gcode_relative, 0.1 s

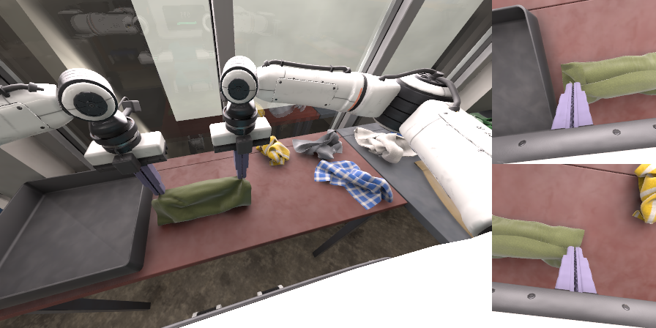R 435 -78 901, 1 1 -100, 0 -100 -1, 2. L 436 149 901, 0 0 -100, 0 -100 0, 2. Base. Head -14 49. Camera 146 -19 1277, 64 -16 -75, -25 -97 0

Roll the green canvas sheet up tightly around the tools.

T1 G91 G1 X-14.8 Y0.1 Z1.2 A0.0 B0.0 C0.0 S0.0
T2 G91 G1 X-15.1 Y-0.5 Z1.1 A0.0 B0.0 C0.0 S0.0
